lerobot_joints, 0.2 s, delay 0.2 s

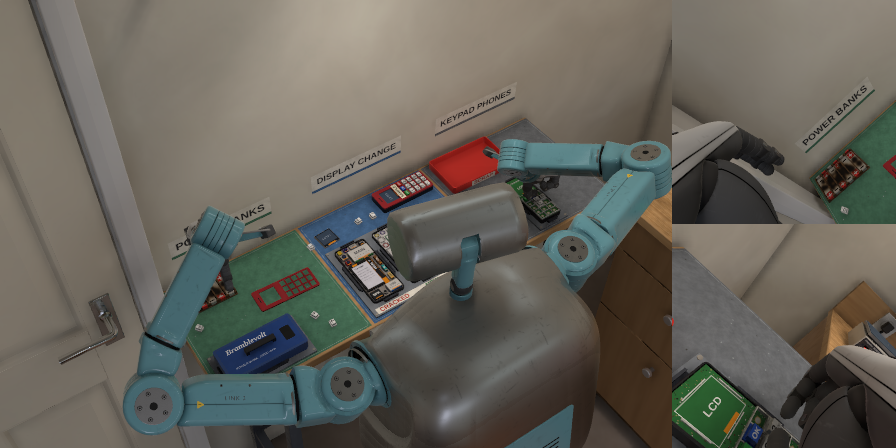R joints 110 79 -118 114 54 -99 129, 404 -516 36, 0 -5 -100, -4 -100 5, 5, tips 18 32 106, 18 61 108, 6 44 72. L joints 121 69 -67 123 91 -101 52, 413 299 324, 0 0 -100, -100 0 0, 96, tips 15 12 123, 21 -106 124, 4 -106 125. Torso joints 283. Base. Camera -590 612 1551, 58 -33 -74, -53 -84 -4
{"right_j1.pos": 109.8, "right_j2.pos": 78.6, "right_j3.pos": -118.0, "right_j4.pos": 113.7, "right_j5.pos": 53.9, "right_j6.pos": -98.9, "right_j7.pos": 129.3, "right_grip.pos": 5, "right_thumb_x.pos": 17.5, "right_thumb_y.pos": 32.3, "right_thumb_z.pos": 106.0, "right_index_x.pos": 17.8, "right_index_y.pos": 61.4, "right_index_z.pos": 108.3, "right_middle_x.pos": 6.2, "right_middle_y.pos": 43.5, "right_middle_z.pos": 71.7, "left_j1.pos": 120.9, "left_j2.pos": 69.3, "left_j3.pos": -66.8, "left_j4.pos": 122.7, "left_j5.pos": 90.9, "left_j6.pos": -100.8, "left_j7.pos": 52.4, "left_grip.pos": 100, "left_thumb_x.pos": 15.2, "left_thumb_y.pos": 12.0, "left_thumb_z.pos": 123.1, "left_index_x.pos": 21.2, "left_index_y.pos": -105.7, "left_index_z.pos": 124.2, "left_middle_x.pos": 4.1, "left_middle_y.pos": -106.2, "left_middle_z.pos": 125.3, "t1.pos": 283.3, "forward.pos": 0.0, "left.pos": 0.0, "turn_left.pos": 0.0}

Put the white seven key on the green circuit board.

{"right_j1.pos": 110.1, "right_j2.pos": 71.6, "right_j3.pos": -116.5, "right_j4.pos": 115.3, "right_j5.pos": 53.4, "right_j6.pos": -96.0, "right_j7.pos": 123.4, "right_grip.pos": 5, "right_thumb_x.pos": 18.0, "right_thumb_y.pos": 31.6, "right_thumb_z.pos": 106.0, "right_index_x.pos": 17.8, "right_index_y.pos": 62.4, "right_index_z.pos": 107.4, "right_middle_x.pos": 6.3, "right_middle_y.pos": 43.4, "right_middle_z.pos": 74.2, "left_j1.pos": 120.8, "left_j2.pos": 69.4, "left_j3.pos": -66.8, "left_j4.pos": 122.7, "left_j5.pos": 90.9, "left_j6.pos": -100.8, "left_j7.pos": 52.4, "left_grip.pos": 100, "left_thumb_x.pos": 15.2, "left_thumb_y.pos": 12.0, "left_thumb_z.pos": 123.1, "left_index_x.pos": 21.2, "left_index_y.pos": -105.7, "left_index_z.pos": 124.2, "left_middle_x.pos": 4.1, "left_middle_y.pos": -106.2, "left_middle_z.pos": 125.3, "t1.pos": 283.7, "forward.pos": 0.0, "left.pos": 0.0, "turn_left.pos": 0.0}
